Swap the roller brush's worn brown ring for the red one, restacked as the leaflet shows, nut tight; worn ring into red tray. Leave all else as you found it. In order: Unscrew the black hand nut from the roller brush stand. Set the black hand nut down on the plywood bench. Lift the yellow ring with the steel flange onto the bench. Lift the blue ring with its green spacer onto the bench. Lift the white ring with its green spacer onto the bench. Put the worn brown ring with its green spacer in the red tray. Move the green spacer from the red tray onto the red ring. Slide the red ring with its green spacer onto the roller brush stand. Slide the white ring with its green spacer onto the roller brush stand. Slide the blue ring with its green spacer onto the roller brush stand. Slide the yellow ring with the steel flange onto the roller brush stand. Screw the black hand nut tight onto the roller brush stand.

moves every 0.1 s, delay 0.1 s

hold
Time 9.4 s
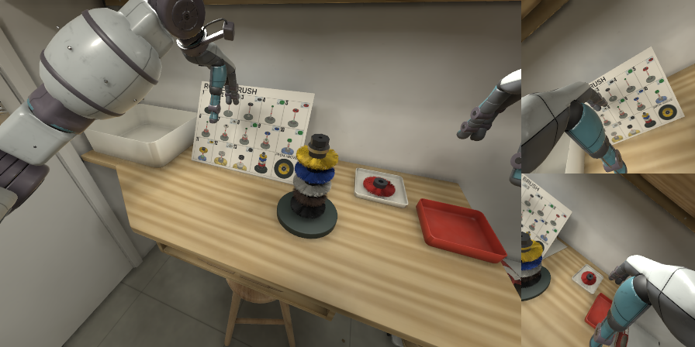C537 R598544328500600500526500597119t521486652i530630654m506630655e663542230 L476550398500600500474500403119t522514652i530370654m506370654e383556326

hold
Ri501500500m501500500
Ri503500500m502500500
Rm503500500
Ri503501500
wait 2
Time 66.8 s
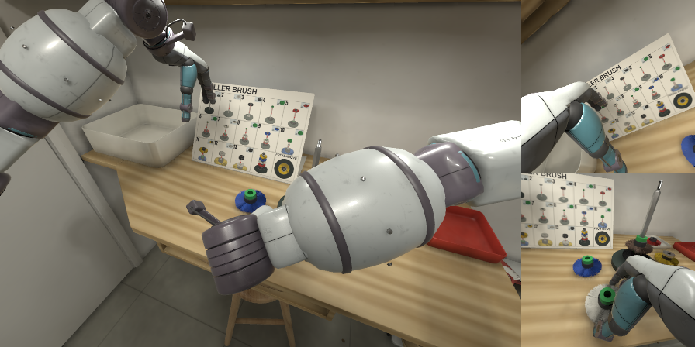C537 R494611334470591529570501571063t522502653i521615656m509555579e598528307 L458550400500600500474500403119t522514652i530370654m506370654e371556318

R500461500t500495500i500505499m500499509
R501453500m500501507
R503448501e508464489 Le500501500
R505447502m500501503
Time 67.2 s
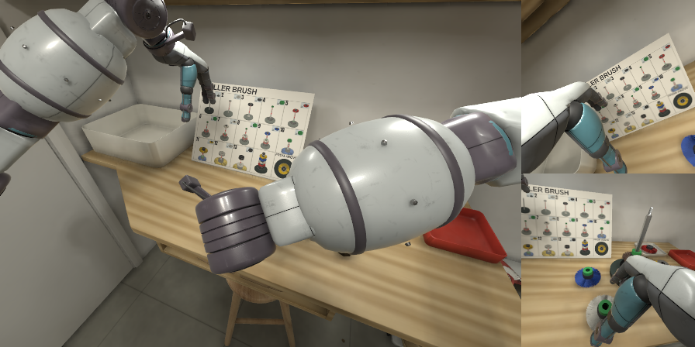C537 R494596334470591530570500571074t522492653i522620656m509554590e600519304 L458550400500600500474500403119t522514652i530370654m506370654e371556318

R507446504
R511448506
R514449508
R519452511e521475477
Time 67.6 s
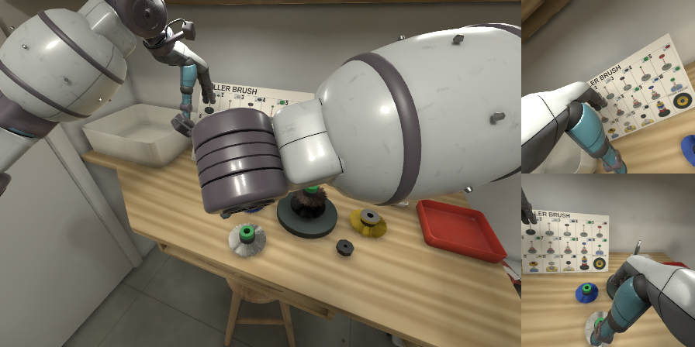C537 R498573336470591530570500571073t522493653i522618656m509555593e606505298 L458550400500600500474500403119t522514652i530370654m506370654e371556318

R525455514e524478474
R531461517
R537467520
R542477523
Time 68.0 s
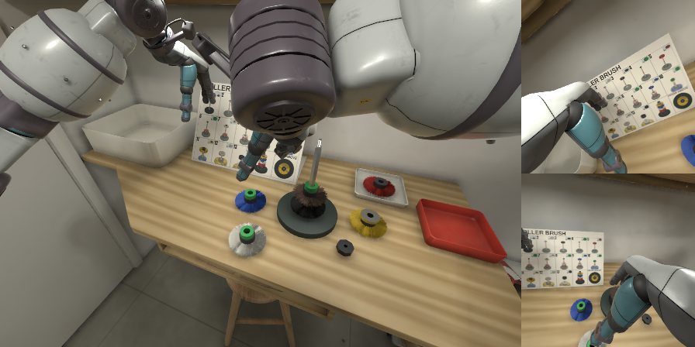C537 R508554342470591529570500571073t522493653i522618656m509555593e617496287 L458550400500600500474500403119t522514652i530370654m506370654e372556318

R545486525
R544493525
R540498523e524508478
R531500517
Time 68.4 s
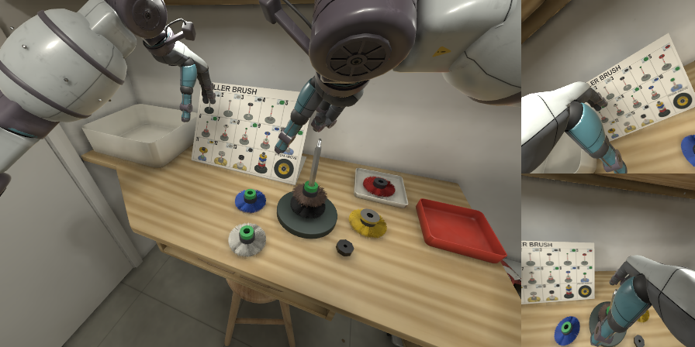C537 R526547352469591529570501571073t522493653i522618656m509555593e630499276 L458550400500600500474500403119t522514652i530370654m506370654e371556318

R519500511
R510500505
R503500502
hold
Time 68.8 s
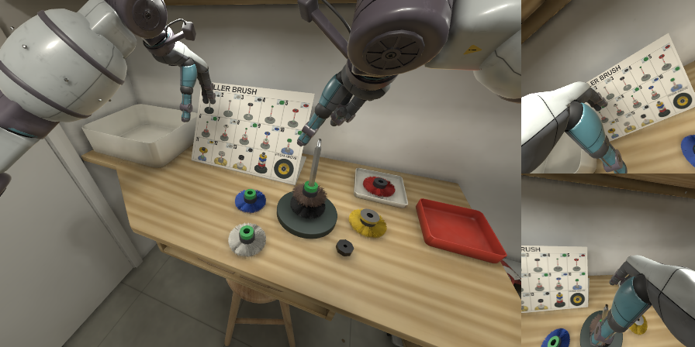C537 R535547357469591529570501571073t522493653i522618656m509555593e636501271 L458550400500600500474500403119t522514652i530370654m506370654e371556318

hold
R500509500
R501519499
R501531499
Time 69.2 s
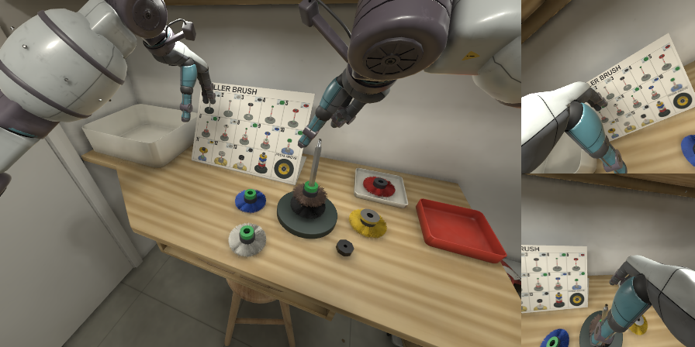C537 R536550357470591530570500571073t522493653i522618656m509555593e636502271 L458550400500600500474500403119t522514652i530370654m506370654e372556318

R501537500
R501541500e502519505
R500542500e500518506
R500541500e500519506
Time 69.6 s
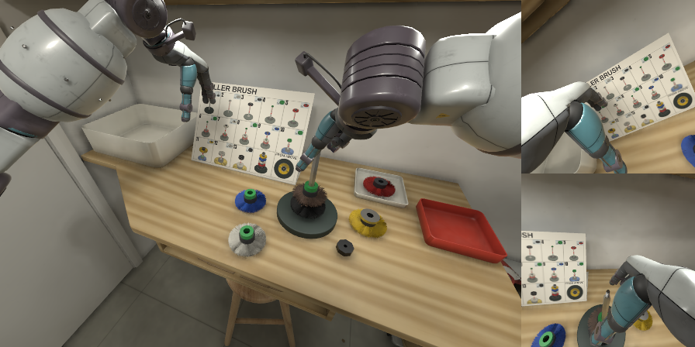C537 R536565357470591530570500571073t522493653i522618656m509555593e637509273 L458550400500600500474500403119t522514652i530370654m506370654e371556318

R500541500e500520506
R500542500
R500541500
R500533501
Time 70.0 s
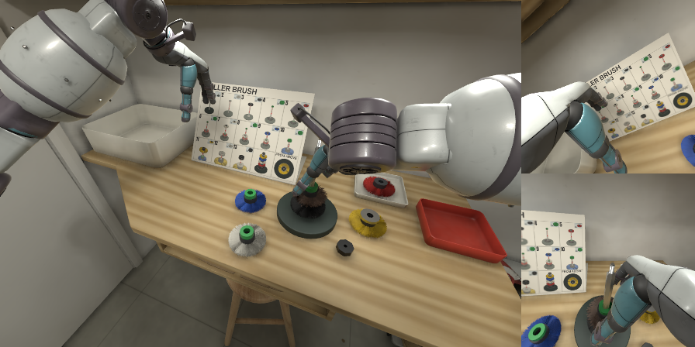C537 R536583356470591529570500571073t522493653i522618656m509555593e637518275 L458550400500600500474500403119t522514652i530370654m506370654e371556318

R500525500
R500516500
R500511500
R500505500
